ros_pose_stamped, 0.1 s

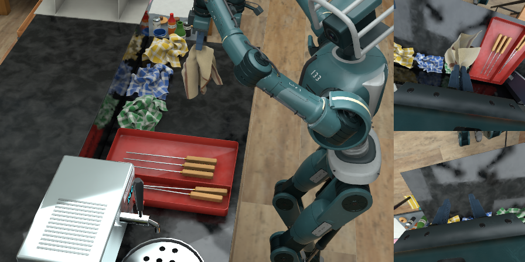R 402 -251 194, 0 0 -100, 0 100 0, 44. L 493 -11 313, 10 0 -99, 1 100 1, 4. Base. Camera 287 1540 1359, 10 -74 -67, -99 -14 1
right_pose: {position: {x: 0.4017, y: -0.2506, z: 0.1941}, orientation: {x: -0.001, y: 1.000, z: 0.002, w: 0.002}}
right_gripper: {position: 0.0441}
left_pose: {position: {x: 0.4927, y: -0.0114, z: 0.3133}, orientation: {x: 0.003, y: 0.999, z: 0.002, w: 0.051}}
left_gripper: {position: 0.0042}
base: {forward: 0.0000, left: 0.0000, turn_left: 0.000}

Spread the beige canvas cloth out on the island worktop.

right_pose: {position: {x: 0.4016, y: -0.2505, z: 0.1941}, orientation: {x: -0.001, y: 1.000, z: 0.002, w: 0.002}}
left_pose: {position: {x: 0.4927, y: -0.0114, z: 0.3134}, orientation: {x: 0.003, y: 0.999, z: 0.003, w: 0.051}}
left_gripper: {position: 0.0056}
